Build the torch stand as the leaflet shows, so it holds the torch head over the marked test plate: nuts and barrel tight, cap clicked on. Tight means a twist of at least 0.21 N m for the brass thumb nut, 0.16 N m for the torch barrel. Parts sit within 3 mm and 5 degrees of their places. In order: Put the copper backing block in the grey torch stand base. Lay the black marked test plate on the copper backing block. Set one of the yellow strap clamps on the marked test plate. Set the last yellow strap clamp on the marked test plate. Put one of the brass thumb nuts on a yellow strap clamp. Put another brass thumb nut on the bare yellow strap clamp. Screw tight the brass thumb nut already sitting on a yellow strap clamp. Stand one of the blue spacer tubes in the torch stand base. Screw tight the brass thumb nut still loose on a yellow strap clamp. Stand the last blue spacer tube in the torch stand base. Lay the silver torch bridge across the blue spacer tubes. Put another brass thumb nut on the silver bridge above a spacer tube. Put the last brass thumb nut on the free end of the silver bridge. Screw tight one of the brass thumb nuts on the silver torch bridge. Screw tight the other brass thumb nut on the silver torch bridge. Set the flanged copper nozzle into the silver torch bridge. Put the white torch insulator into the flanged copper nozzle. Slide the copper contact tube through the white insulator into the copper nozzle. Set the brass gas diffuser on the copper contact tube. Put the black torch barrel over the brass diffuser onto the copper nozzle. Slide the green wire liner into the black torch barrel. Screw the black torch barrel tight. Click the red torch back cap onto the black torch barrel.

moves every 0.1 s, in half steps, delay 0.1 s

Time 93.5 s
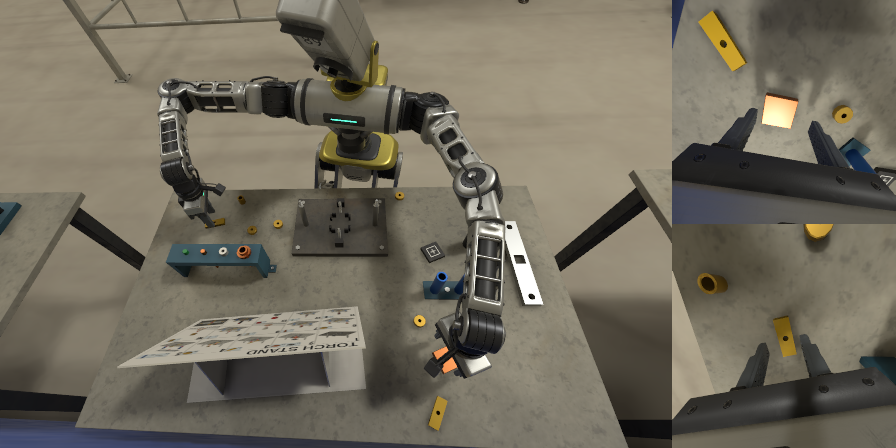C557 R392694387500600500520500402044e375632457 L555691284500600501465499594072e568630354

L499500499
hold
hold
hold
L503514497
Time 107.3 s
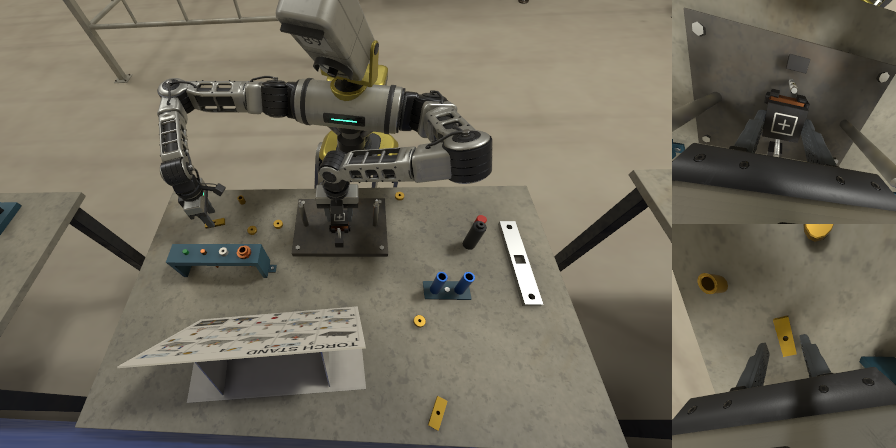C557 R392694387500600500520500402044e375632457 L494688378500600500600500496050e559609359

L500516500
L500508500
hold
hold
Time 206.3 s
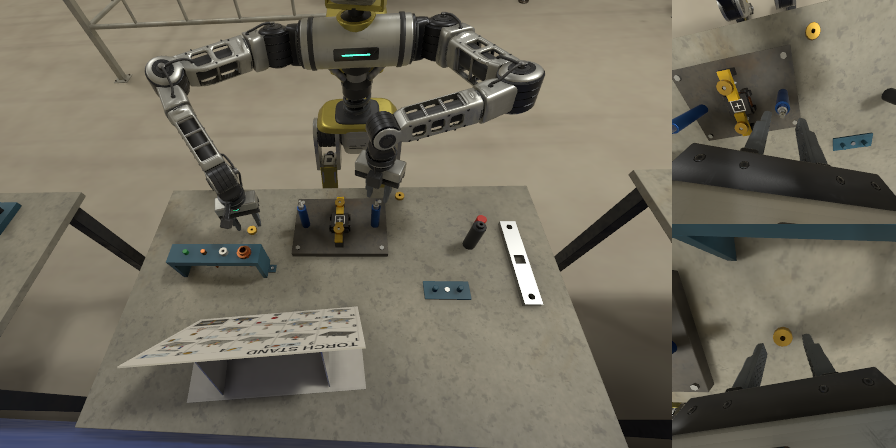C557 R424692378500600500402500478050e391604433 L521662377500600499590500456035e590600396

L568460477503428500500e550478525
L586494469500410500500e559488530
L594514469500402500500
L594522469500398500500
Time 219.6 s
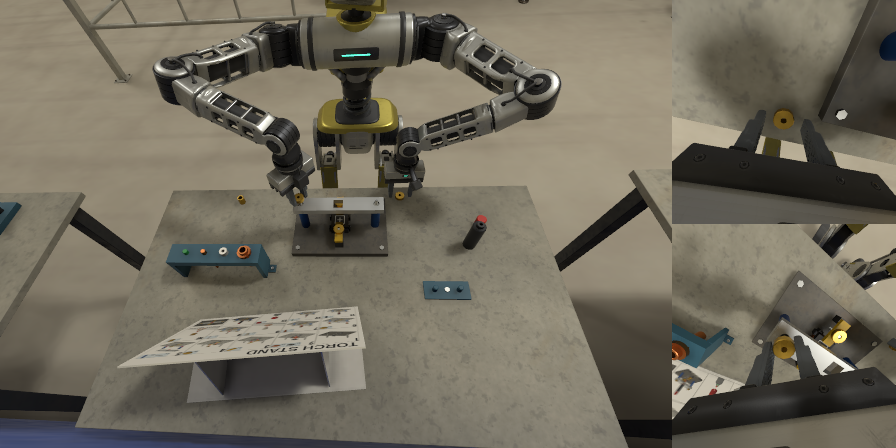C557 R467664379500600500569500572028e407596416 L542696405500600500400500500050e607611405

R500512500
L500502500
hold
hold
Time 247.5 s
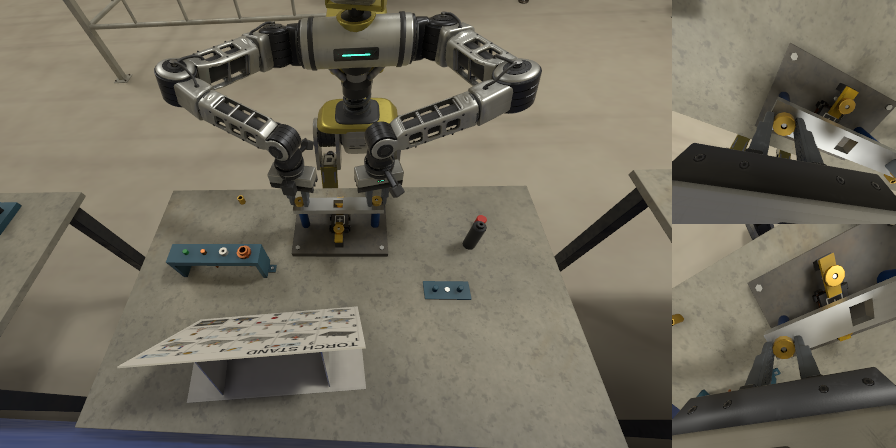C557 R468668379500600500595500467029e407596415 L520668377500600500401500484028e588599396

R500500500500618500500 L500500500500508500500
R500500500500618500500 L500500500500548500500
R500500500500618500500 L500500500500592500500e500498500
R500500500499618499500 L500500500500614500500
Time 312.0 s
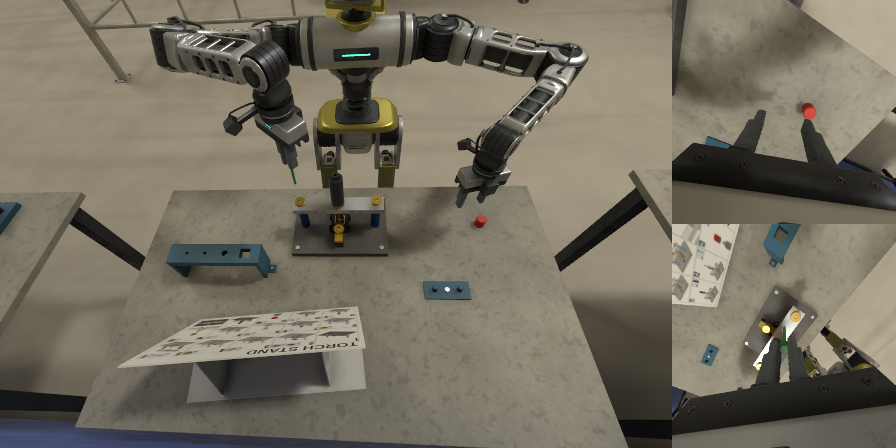C557 R474621372499600500427499568011e415578416 L586675377500600501597500525050e631611430

R600492532500462497500 L569568500500478500500
R571494523500474497500 L540552500500488500500e503504508
R539496513501484499500 L516532500
L503512500499498499500
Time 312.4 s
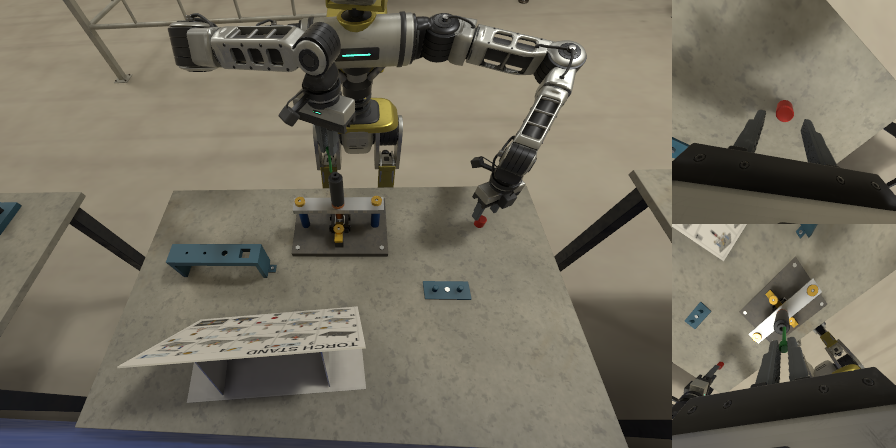C557 R493619378500600500412500547011e428575410 L598688377500600501593500538050e634614437

hold
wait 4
R500500500
hold
hold
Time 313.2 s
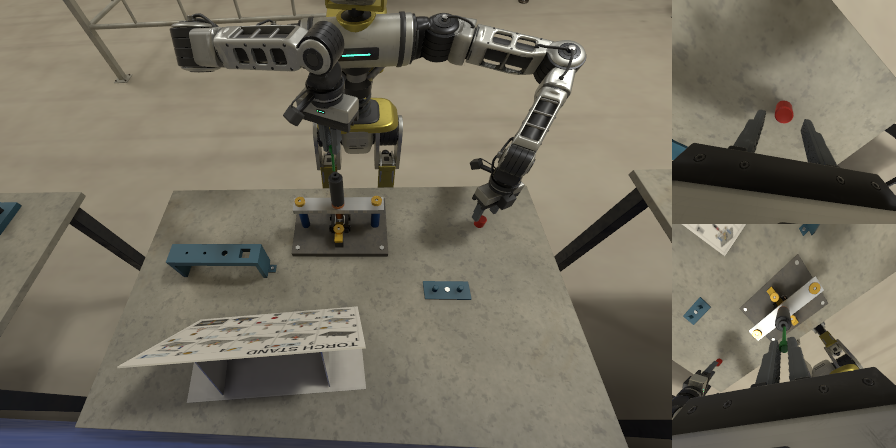C557 R494619378500600500411500546011e429575409 L598689377500600500592500538050e634614437

R501510499 L501518499
R503522497 L501536499
R503536497 L500544500
R503546500 L500538500
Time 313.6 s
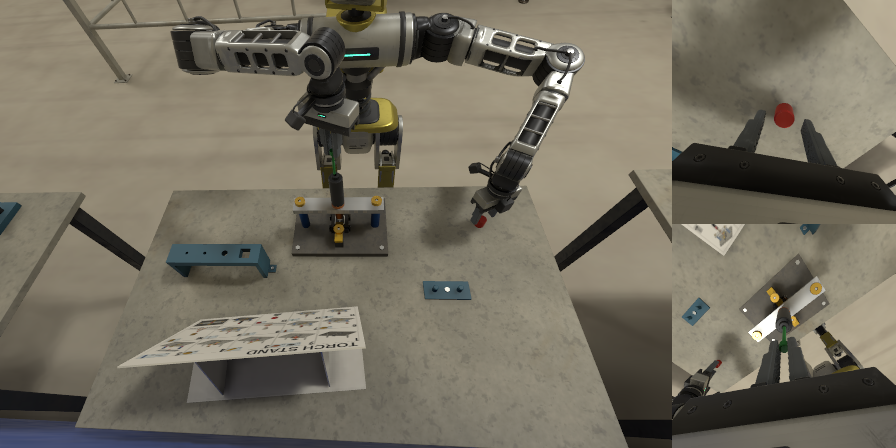C557 R494622378500600500411500546011e429576409 L598694377500600500592500538050e633615436

R500562500 L500524500
R500572500 L500510500500500500460
R500558500 L500502500500500500460
R500534500 L500500500500500500467
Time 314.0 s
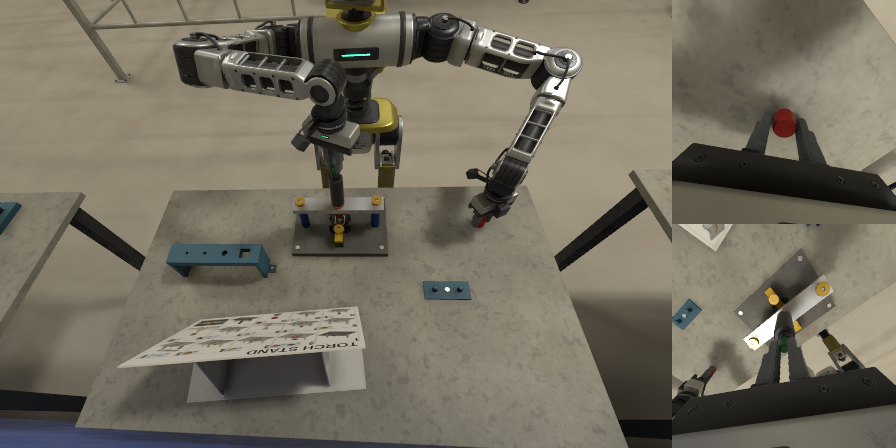C557 R494636378500600501411500546011e428582407 L598698377500600500592500538028e633616435

R500514500
hold
hold
hold
R500500500500500500510
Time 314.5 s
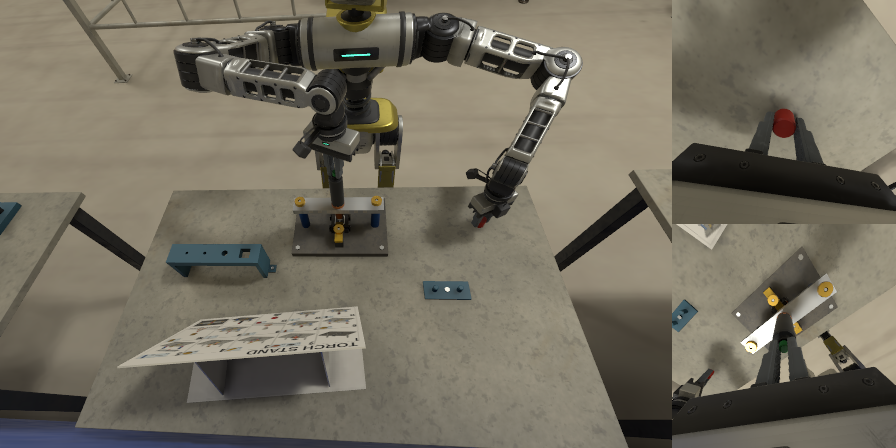C557 R494639378500600500411500546011e427584406 L598698377500600500592500538028e633616435

hold
hold
hold
R497490500 L497490500
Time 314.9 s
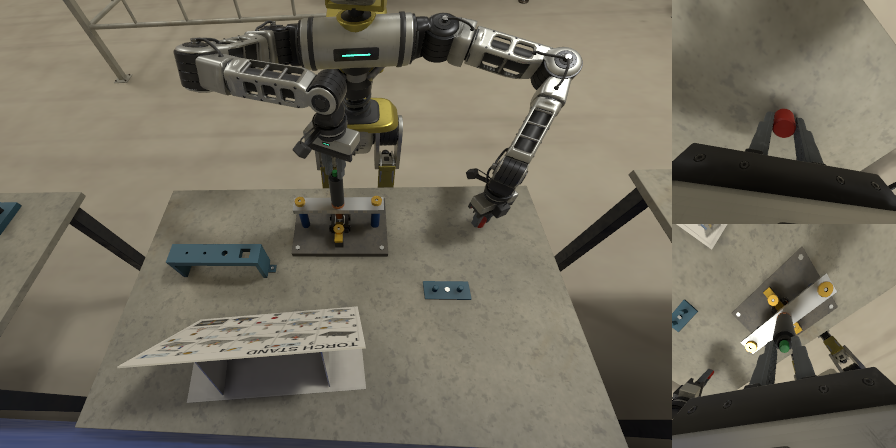C557 R494639378500600500411500546021e427584406 L598698377500600500592500538028e633616435

R494474500 L490474499500502500500
R472460507500508500500 L472448499500508500500
R435458520500518500500 L443426501500512500500
R400468529500528500540e414486555 L424410502500516500500
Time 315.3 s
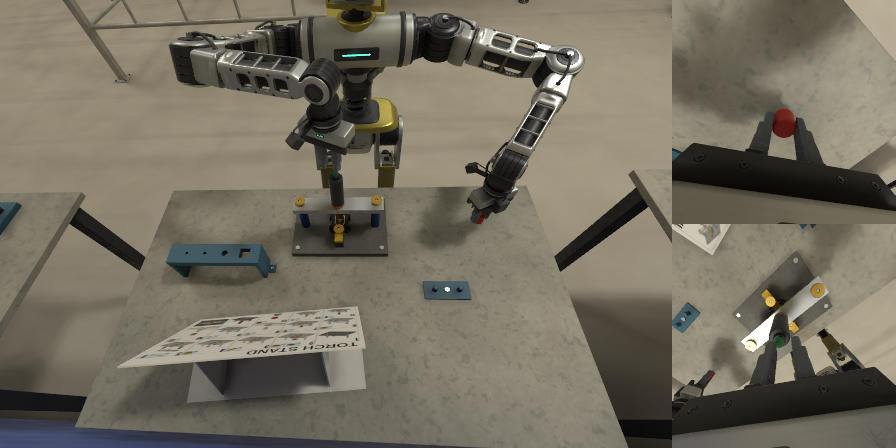C557 R492634379500600500412500548021e426582408 L596692377500600500593500536028e633615435

R382482534500532500540e402496568 L414404501500518500500
R376492535500534500528 L412404500501518501500
R376496535501534501500 L411406501501520501500
R376498535501534501500 L409408500500520500500
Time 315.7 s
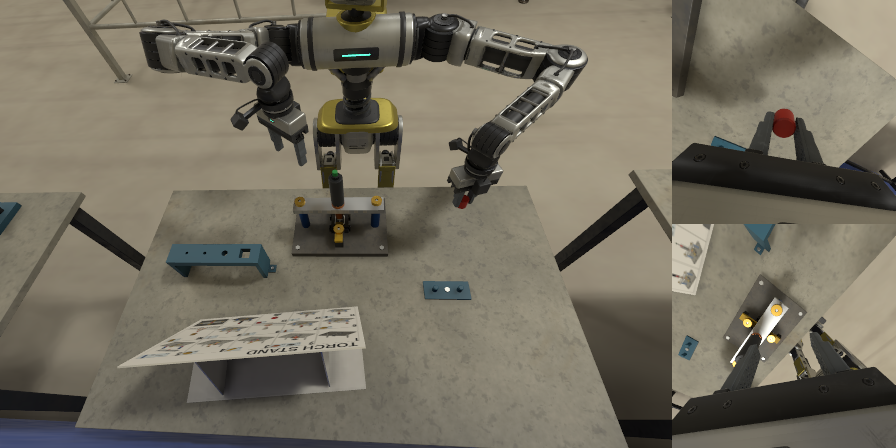C557 R465629386501600500427501569070e406581422 L576670377500600500597500523028e629611428

R375496536501534501500 L406410500500520500500
R376498535501532501500 L404414500500520500500e442454436
R380504533501532501500 L401418500500522500500
R403516529501526501500 L398422501500522500500
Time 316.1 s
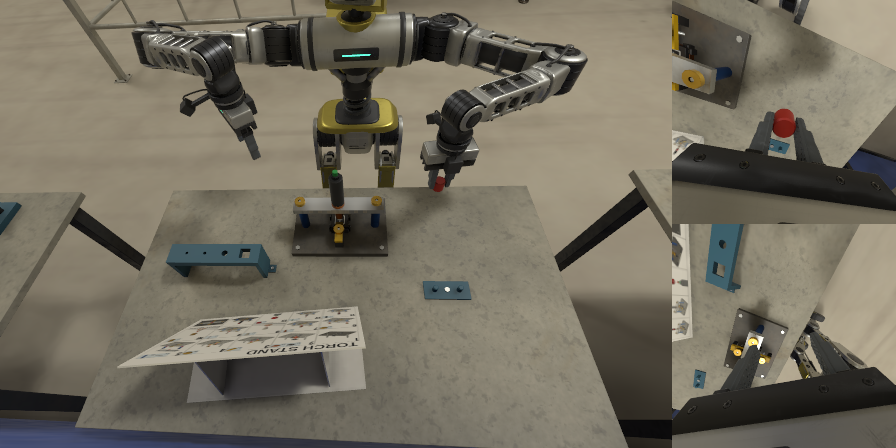C557 R442628393501600500444501583070e389589441 L558653378500600499600500509028e620604415

R439524518500516503500 L392430501501522501500
R471524506500508503500 L388440500501524501500
L384448499500526500500
R497504500 L378456499500526500500
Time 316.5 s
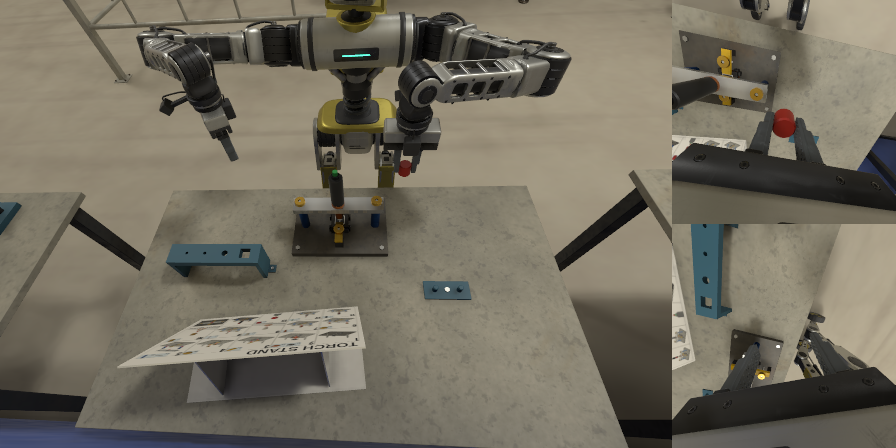C557 R427633397500600500456500590070e384596452 L532636378500600500599500490028e602596402

L374466501500528500500
L375474499499528501500
L380482500499526501500e386478487
L401494500499520501500
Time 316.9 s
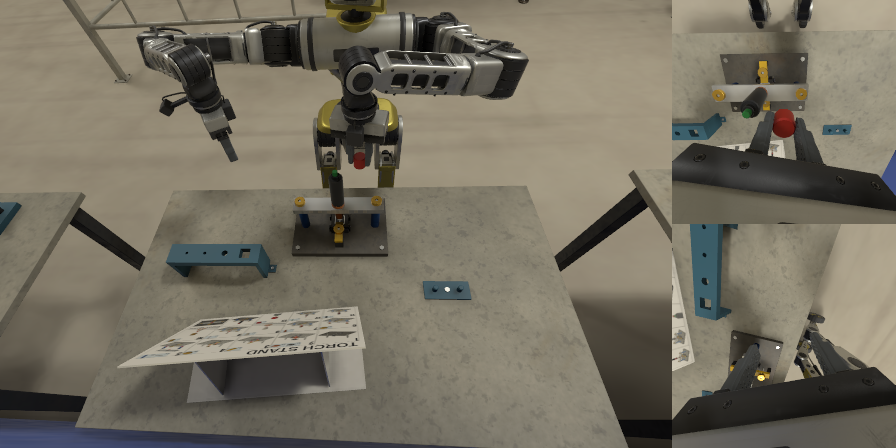C557 R427633397500600500456500590070e384596452 L506629378501600501595500470028e577590395

L436512500499514501500
L472520499
L494512498
hold
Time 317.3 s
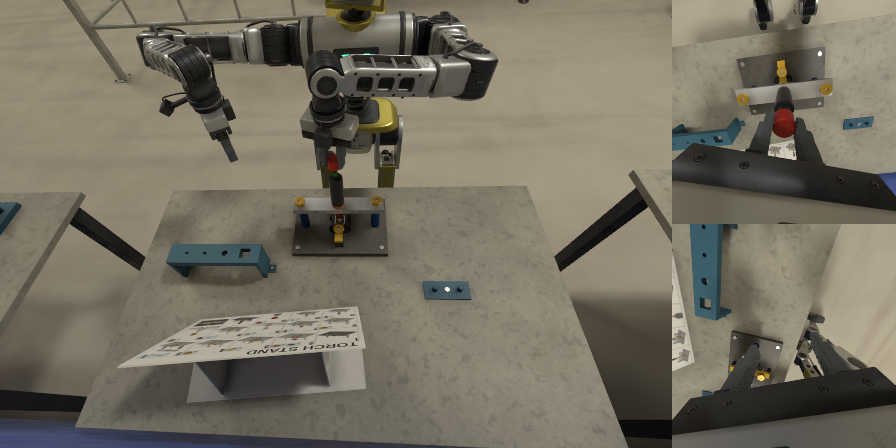C557 R427633397499600500456500590070e384596452 L494631379500600500592500462028e563589394

hold
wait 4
L499510499
L500518497
L500524497
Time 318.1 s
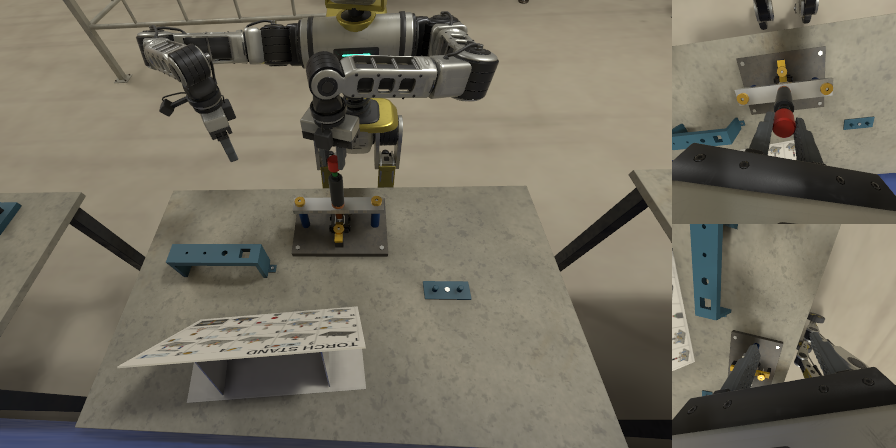C557 R427633397500600500456500590070e384596452 L494631378500600500592500462028e563590394

L500524500
L500522500
L500518500
L500516500
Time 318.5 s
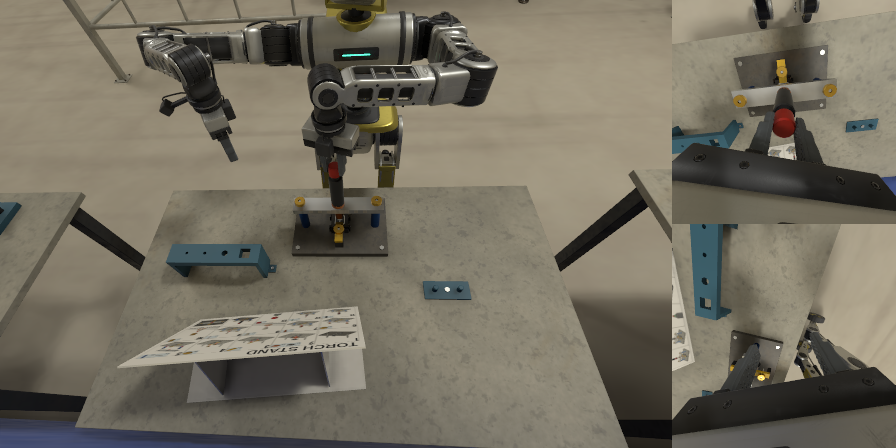C557 R427633397500600500456500590070e384596452 L494636378500600500592500462028e563592394

L500516500
L500514500
L500512500
L500514500
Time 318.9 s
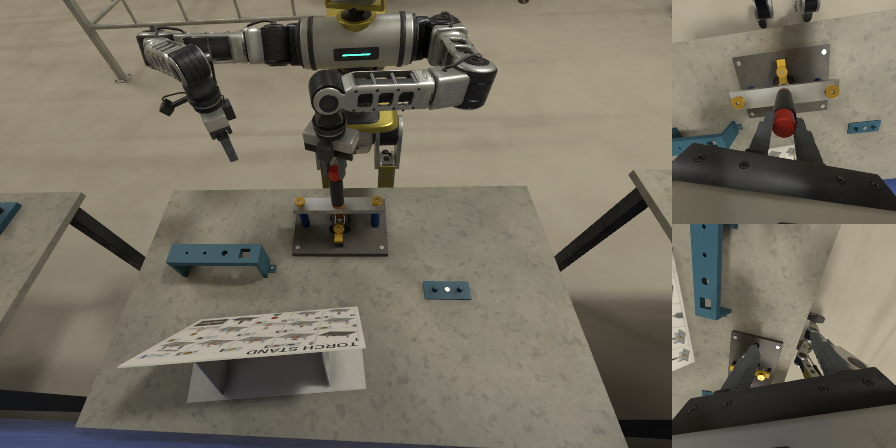C557 R427633397500600500456500590070e384596452 L494639378500600500592500462028e563594393

L500512500
L500506500
L500502500
L500500500
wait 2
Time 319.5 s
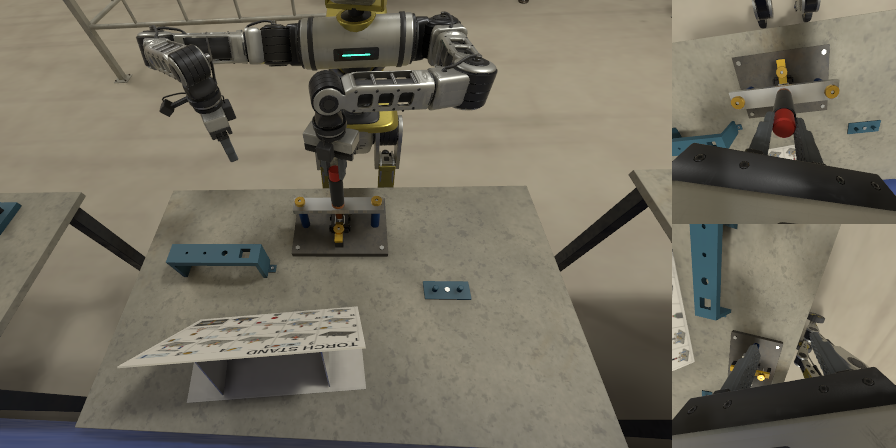C557 R427633397500600500456500590070e384596452 L494639378500600500592500462028e563594393

L500500500500500500510
hold
hold
hold
L500490500
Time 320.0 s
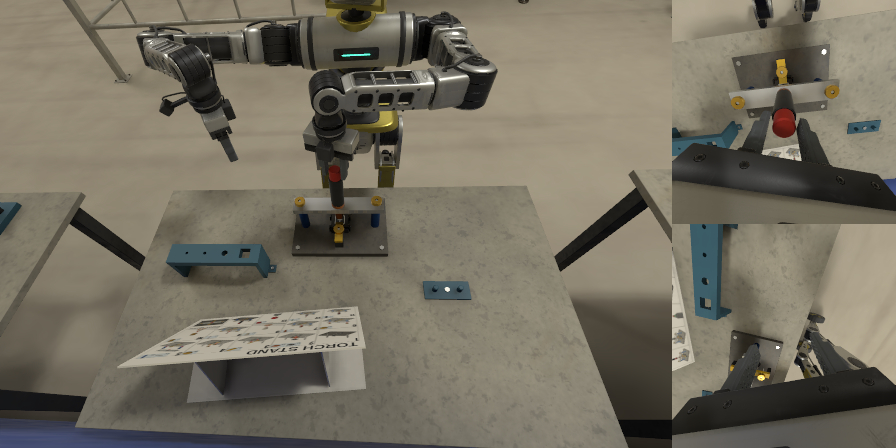C557 R427633397500600500456500590070e384596452 L494639378500600500592500462038e563594393

L500474500
L504448501
L516420503500498500500
L540418509500494500532e534444516
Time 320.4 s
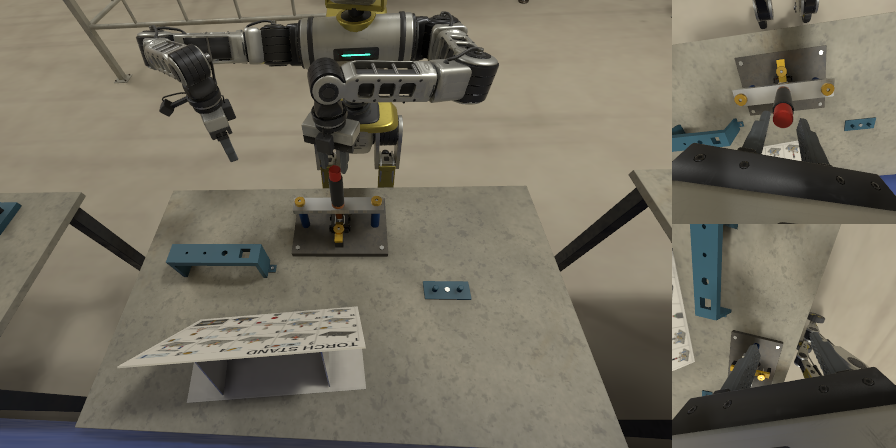C557 R427633397500600500456500590070e384596452 L494631378500600500593500462038e563591394

L573446514500488500500e571440523
L599482521500484500500e601468522
L615508524500482500500e615500521
L619522525501480499500e618518527
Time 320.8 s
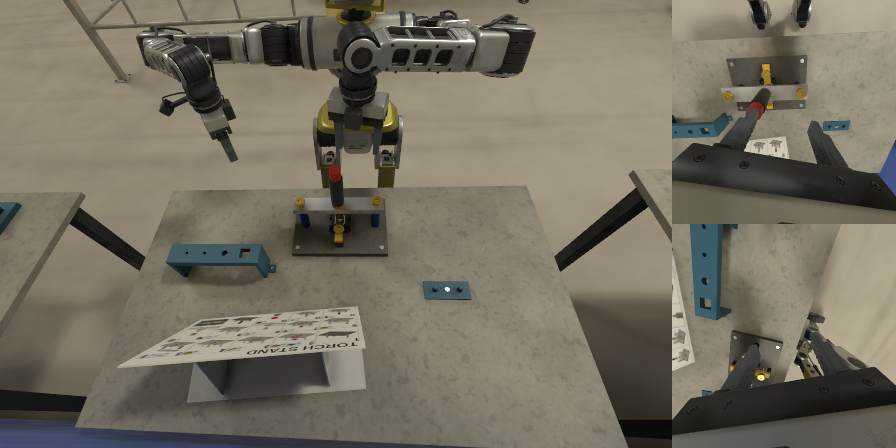C557 R427633397500600500456500590070e384596452 L511622382500600499596500471070e577581398

L620526524503480500500e614522537
L620526524503480500500
L620526524501480499500
L618526524501482499500
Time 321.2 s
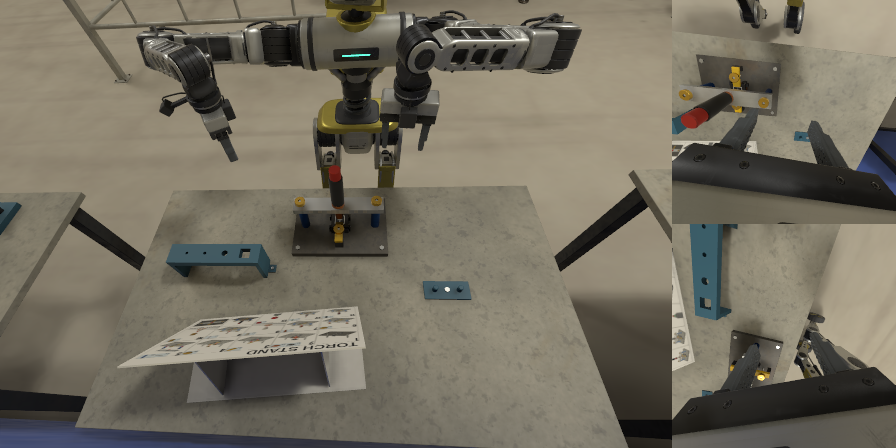C557 R427633397500600500456500590070e384596452 L537627387499600500599500485070e602585405

L613526523500482500500
L596522521500484500500
L567516514501488499500e548516551
L537508506
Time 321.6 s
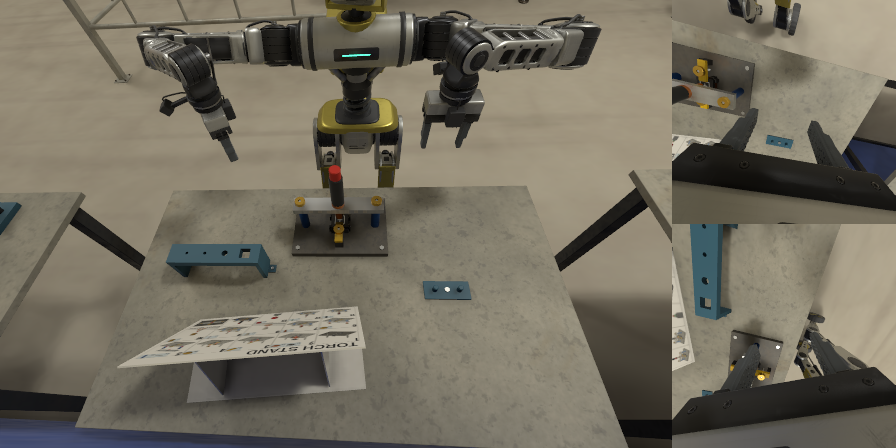C557 R427633397500600500456500590070e384596452 L559632391499600500600501498070e622593420

L514502502500498497500
hold
hold
hold
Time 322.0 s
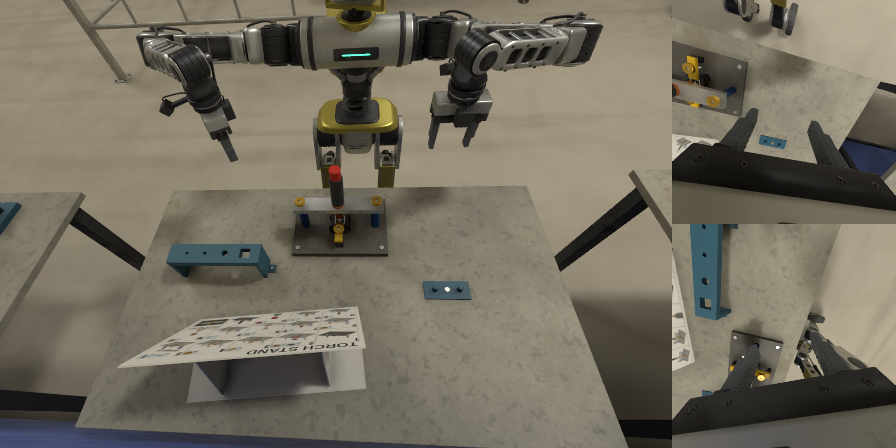C557 R427633397500600500456500590070e384596452 L562633392500600500600500499070e625593423

hold
hold
hold
hold
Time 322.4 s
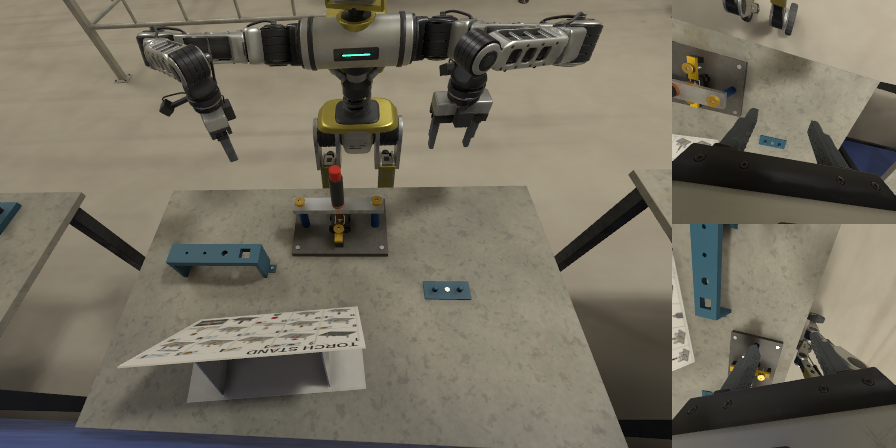C557 R427633397500600500456500590070e384596452 L562633392500600500600500499070e625593423

hold
hold
hold
hold
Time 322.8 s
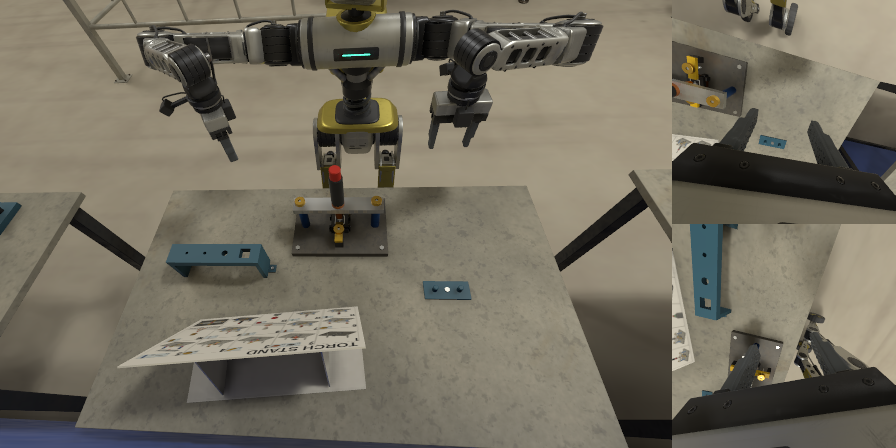C557 R427633397500600500456500590070e384596452 L562633392500600500600500499070e625593423

done
